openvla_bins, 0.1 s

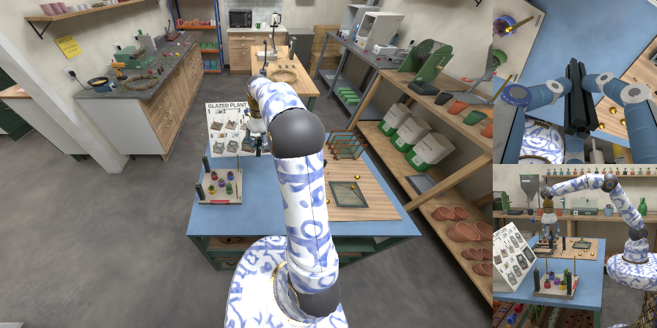R 52 -85 723, 5 66 75, 100 -4 -4, 16, tips 0 -12 146, 15 8 146, -16 9 146. Base. Head 0 49. Camera 1605, 0 -66 -75

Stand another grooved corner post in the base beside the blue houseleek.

111 124 124 128 129 128 2 128 128 128 128 128 128 128 128 128 128 128 128 128 128
